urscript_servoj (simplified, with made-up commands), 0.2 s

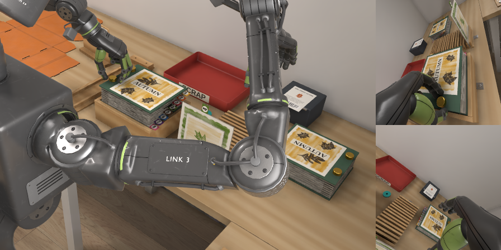R joints 117 70 -75 102 88 -95 33, 448 -355 1105, 0 1 -100, 100 -1 0, 96, tips 15 -12 123, 21 106 124, 4 106 125, -13 107 122, -28 104 102. L joints 119 45 -115 119 96 -42 16, 425 78 914, 0 1 -100, -55 83 0, 27, tips 15 -26 124, 24 -68 125, 7 -68 125, -10 -40 66, -22 -40 59. Torso joints 303. Base. Camera -381 -715 1632, 66 43 -62, 59 -80 7
right: servoj([2.0344, 1.2132, -1.3120, 1.7871, 1.5293, -1.6664, 0.5800])
right: rq_move(0)
right: set_thumb([0.015, -0.012, 0.123])
right: set_index([0.021, 0.106, 0.124])
right: set_middle([0.004, 0.106, 0.125])
right: set_ring([-0.013, 0.107, 0.122])
right: set_little([-0.028, 0.104, 0.102])
left: servoj([2.0729, 0.7900, -2.0032, 2.0742, 1.6723, -0.7285, 0.2821])
left: rq_move(184)
left: set_thumb([0.015, -0.026, 0.124])
left: set_index([0.024, -0.068, 0.125])
left: set_middle([0.007, -0.068, 0.125])
left: set_ring([-0.010, -0.040, 0.066])
left: set_little([-0.022, -0.040, 0.059])
set_torso([0.303])
set_base([0.000, 0.000, 0.0000])

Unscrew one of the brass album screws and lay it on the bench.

right: servoj([2.0357, 1.2118, -1.3116, 1.7850, 1.5296, -1.6680, 0.5792])
left: servoj([1.8404, 0.8112, -1.7456, 1.9336, 1.9246, -0.9035, -0.3003])
left: set_middle([0.007, -0.069, 0.125])
left: set_ring([-0.009, -0.040, 0.065])
left: set_little([-0.021, -0.039, 0.060])
set_torso([0.302])
set_base([0.000, 0.000, -0.0001])
